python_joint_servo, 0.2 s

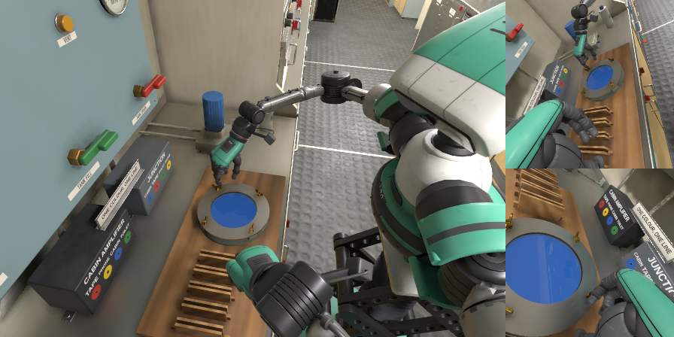R joints 73 60 -72 107 81 -54 -4, 512 -158 62, 0 0 -100, 65 76 0, 22, tips 15 21 124, 14 74 125, 6 43 74, -10 40 66, -21 39 59. L joints 83 93 -58 127 119 -71 -27, 365 253 220, 0 0 -100, -46 89 0, 25, tips 15 -27 124, 23 -67 126, 6 -68 125, -10 -40 66, -22 -39 59. Torso joints 257. Base. Camera 366 494 722, 8 -73 -68, -99 -14 4
right.servo_j([1.280, 1.043, -1.258, 1.871, 1.414, -0.949, -0.077])
right.gripper.move(0.022)
right.move_thumb(0.015, 0.021, 0.124)
right.move_index(0.014, 0.074, 0.125)
right.move_middle(0.006, 0.043, 0.074)
right.move_ring(-0.010, 0.040, 0.066)
right.move_little(-0.021, 0.039, 0.059)
left.servo_j([1.451, 1.623, -1.019, 2.215, 2.070, -1.242, -0.480])
left.gripper.move(0.025)
left.move_thumb(0.015, -0.027, 0.124)
left.move_index(0.023, -0.067, 0.126)
left.move_middle(0.006, -0.068, 0.125)
left.move_ring(-0.010, -0.040, 0.066)
left.move_little(-0.022, -0.039, 0.059)
torso.move(0.257)
base.move(0.000, 0.000, 0.000)

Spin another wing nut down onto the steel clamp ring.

right.servo_j([1.285, 0.998, -1.264, 1.863, 1.392, -0.962, -0.047])
right.gripper.move(0.019)
right.move_index(0.016, 0.067, 0.125)
right.move_middle(0.006, 0.044, 0.074)
left.servo_j([1.450, 1.623, -1.019, 2.213, 2.071, -1.242, -0.482])
left.move_index(0.024, -0.067, 0.125)
left.move_ring(-0.010, -0.041, 0.065)
left.move_little(-0.021, -0.039, 0.059)
